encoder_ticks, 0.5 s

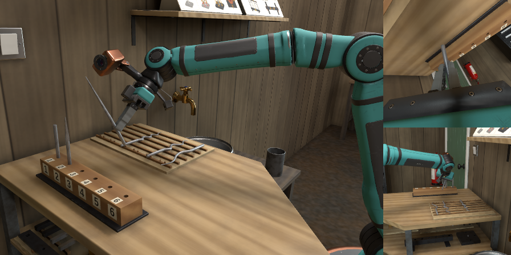R joints -6 13 87 42 60 -51, 860 207 984, 31 61 -73, -71 66 25, 8. Base. Camera 409 942 1282, 29 -90 -33, -95 -32 4
1985,2200,3041,2522,2730,1464,8,0,0,2048

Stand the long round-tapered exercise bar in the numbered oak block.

1932,2244,3072,2820,2662,1022,0,0,0,2048
